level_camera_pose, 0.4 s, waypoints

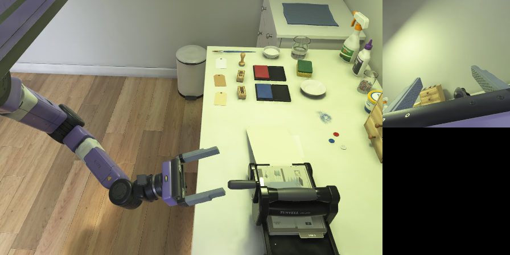R 58 633 473, 93 -37 2, 6 9 -99, 110. Camera 863, -1 71 70, 100 1 0
R515658368593463502506509401110

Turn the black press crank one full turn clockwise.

R524665366598481508501465406110
